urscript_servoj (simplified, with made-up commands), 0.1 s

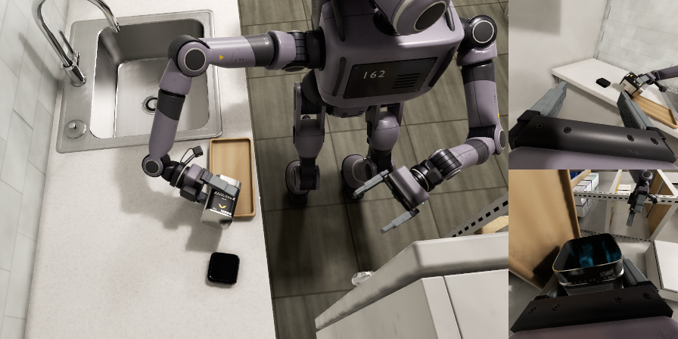R joints -28 117 -27 79 -144 -80 -58, 411 -469 71, 49 83 -25, -12 35 93, 78. L joints 55 9 -50 97 -125 38 2, 510 -126 164, 42 -90 -11, -90 -42 6, 94. Torso joints 335. Camera 799 -415 1063, -43 2 -90, 10 99 -2
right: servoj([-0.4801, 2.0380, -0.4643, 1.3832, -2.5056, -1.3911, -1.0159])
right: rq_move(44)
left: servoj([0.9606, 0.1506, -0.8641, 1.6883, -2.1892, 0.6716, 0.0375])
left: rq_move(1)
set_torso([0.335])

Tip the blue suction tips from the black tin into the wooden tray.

right: servoj([-0.4545, 2.0248, -0.4818, 1.4013, -2.5009, -1.3822, -1.0709])
right: rq_move(72)
left: servoj([0.9610, 0.1508, -0.8632, 1.6892, -2.1887, 0.6719, 0.0375])
